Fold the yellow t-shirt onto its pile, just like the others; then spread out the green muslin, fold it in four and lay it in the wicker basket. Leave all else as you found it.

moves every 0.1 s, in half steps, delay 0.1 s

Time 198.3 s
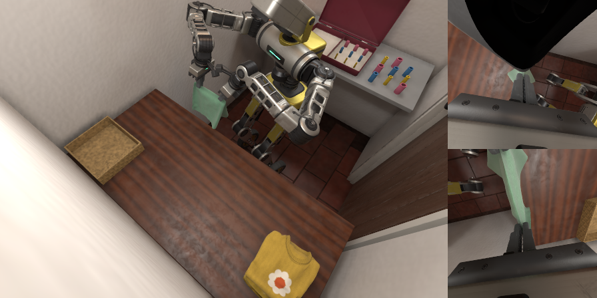C560 R481691443486599501439492421004e477649512 L505691424460589521560508580002e575662363

hold
L499500502
hold
hold
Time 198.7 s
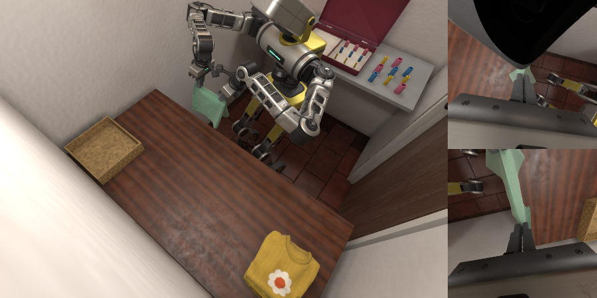C560 R481691442486599502439492421004e478649512 L505691424460589521560508580002e576662363

hold
hold
hold
hold
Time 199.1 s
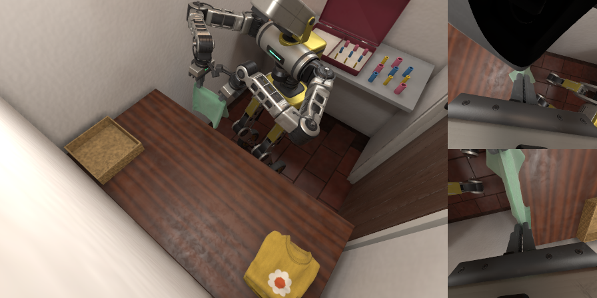C560 R481691442486599502439492421004e477649512 L505691424460589521560508580002e576662363

hold
hold
hold
hold
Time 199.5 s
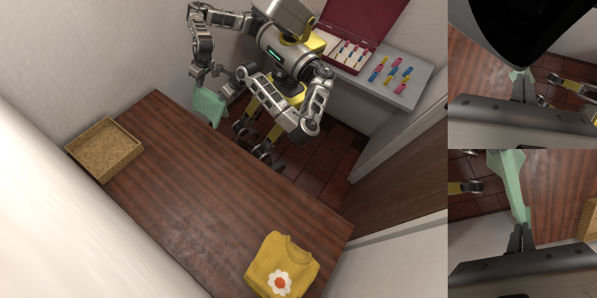C560 R481691442486599502439492421004e477649512 L505691424460589521560508580002e576662363

hold
hold
hold
hold
hold
